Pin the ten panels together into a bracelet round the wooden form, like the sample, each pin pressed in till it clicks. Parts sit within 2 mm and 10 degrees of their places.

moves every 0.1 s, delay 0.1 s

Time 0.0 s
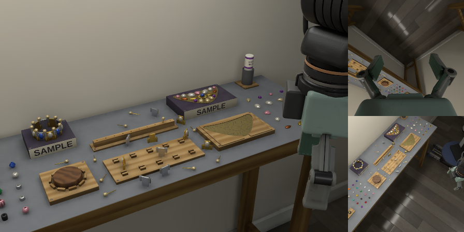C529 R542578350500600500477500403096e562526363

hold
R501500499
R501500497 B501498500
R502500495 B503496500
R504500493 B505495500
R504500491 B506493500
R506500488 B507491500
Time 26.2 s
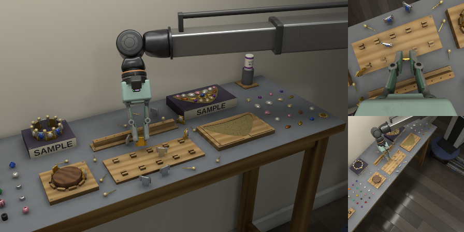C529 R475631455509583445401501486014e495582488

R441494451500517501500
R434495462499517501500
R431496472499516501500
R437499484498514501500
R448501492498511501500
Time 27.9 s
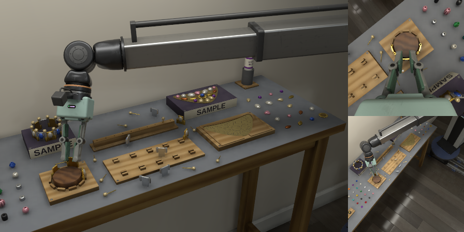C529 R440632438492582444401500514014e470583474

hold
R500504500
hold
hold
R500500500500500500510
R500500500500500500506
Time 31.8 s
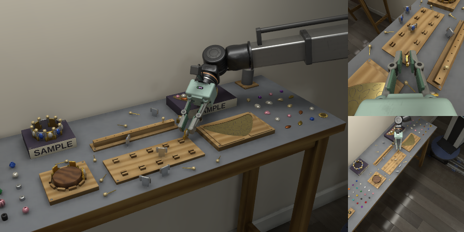C529 R509635475462550422410500544017e555602517

hold
R500500500500500500483
hold
hold
hold
hold
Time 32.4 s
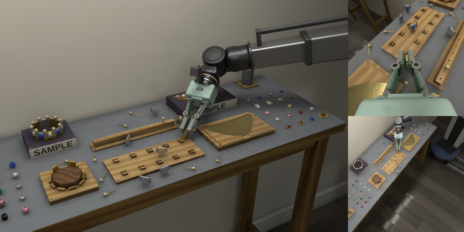C529 R509635475462550422410500544006e555602517

hold
R499492500
R496483497501501499500
R480477484503506497500
R463477469505511494500
R448482458507516493500
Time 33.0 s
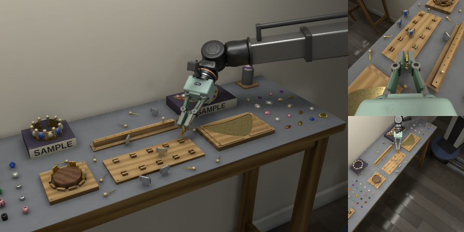C529 R504629471460553426413502549006e551595512

R443487453507518493500
R441490452506519496500
R441493451505519498500
R440495451503519500500
R441497451502519502500
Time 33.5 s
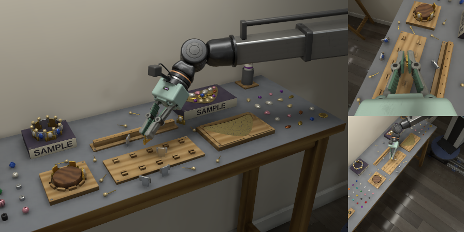C529 R479625451446562443429502570006e534587486

R441499451500518504500
R441501451499517506500
R441504451497515508500
R443508453495514509500
R451512460495511508500
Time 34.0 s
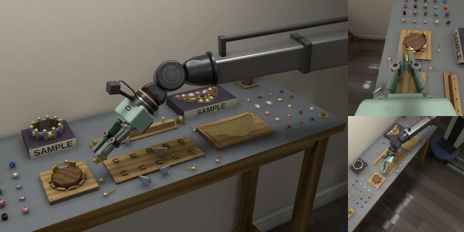C529 R454625430429556457448499585006e518591460

R463515470495508507500
R478512483
R490506492
hold
hold
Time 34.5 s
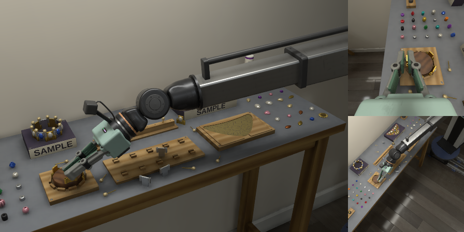C529 R444629422423550460454500589006e512598452

hold
R500502500500501499500
R500504500499501499500
R500507500
R500510500
R500510501
R500509500
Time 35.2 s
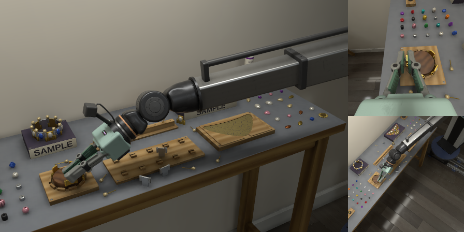C529 R444632422423550460455501589006e511600451

R500506500
hold
hold
R500500500
hold
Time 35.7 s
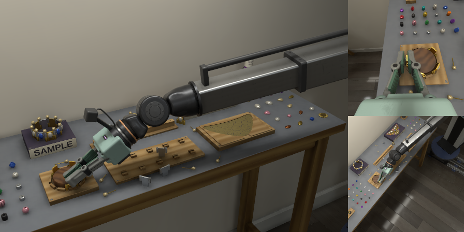C529 R444634422423550460455501589006e511601451

hold
R500500500500500500510
R500500500500500500506
hold
hold
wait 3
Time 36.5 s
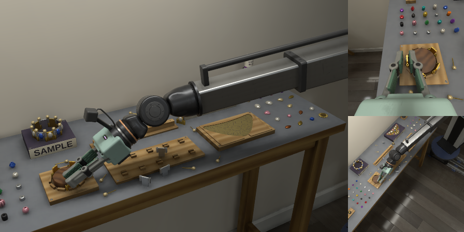C529 R444634422423550460455501589012e511601451

hold
R500492500
R503485503
R515479517504498497500
R529479535508495494500
R541483549511492492500
R546489556511490491512
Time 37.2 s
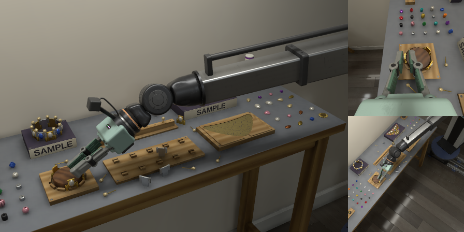C529 R450627429427555461452498588012e517592459

R548494558510489491500
R548498558510488491500
R549499558509488491500
R549500558508487491500
R549502559507487491500
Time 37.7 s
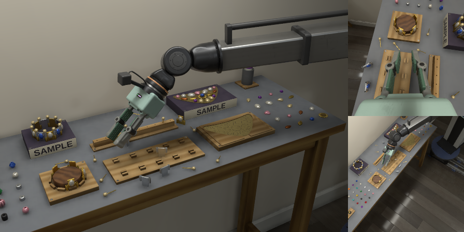C529 R470625453441570459437493578024e529583483

R548503558506486491500
R548505558505485492500
R548506558504485492500
R548508558503484493500
R546510557502484493500
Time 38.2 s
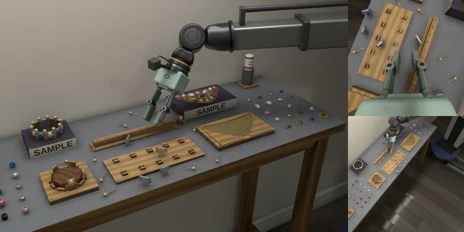C529 R491627478459579454422496562024e540581507

R539514548501486495500
R530516537500490496500
R518512522500494498500
hold
R502502503500499499500
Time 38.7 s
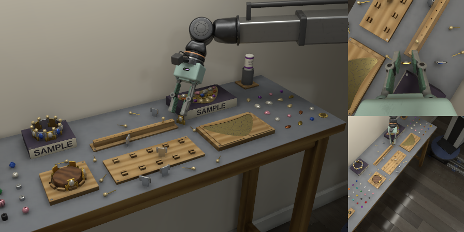C529 R504632495471581449413500549024e546584521

hold
hold
hold
R500503500
R500507500
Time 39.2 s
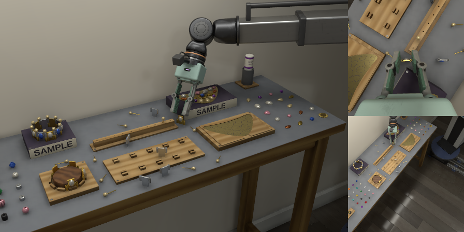C529 R505632495472582449413501548024e545584521

R499512500500499500500
R499514500
R500511500
hold
hold
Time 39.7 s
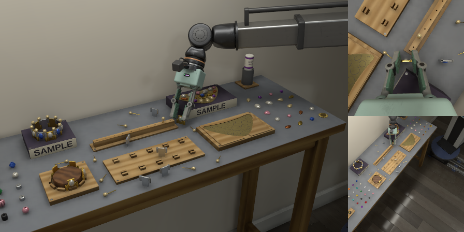C529 R505637495473582449412501548024e545588522

hold
R500500500500500500485
hold
hold
hold
hold
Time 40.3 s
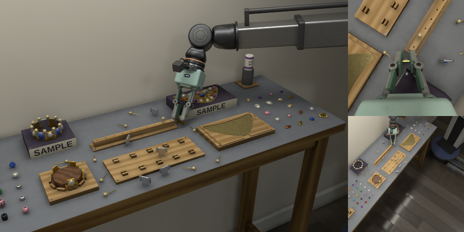C529 R505637495473582449412501548014e545588522

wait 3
R499491500
R497482497500501500500
R487468487500502500500
R475461474501503499500
R461462462501504499500
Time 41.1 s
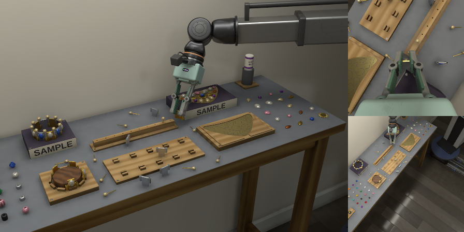C529 R501628492472582450413501549014e542580518

R453470454502505499500
R449479449501506499500
R447485447501506500500
R447489446501506500500
R446492447501506500500
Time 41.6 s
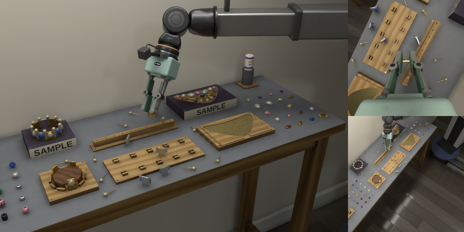C529 R480619471470583454417501556014e522571498

R446495446500506500500
R446497446500506501500
R446500446500506501500
R446503447500506501500
R446506446499506501500
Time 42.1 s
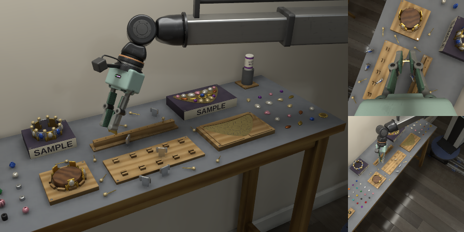C529 R457618448466584457422500563014e502570476

R447509447499506501500
R448514448499506502500
R450519450499506502500
R459524460
R471526471499503501500
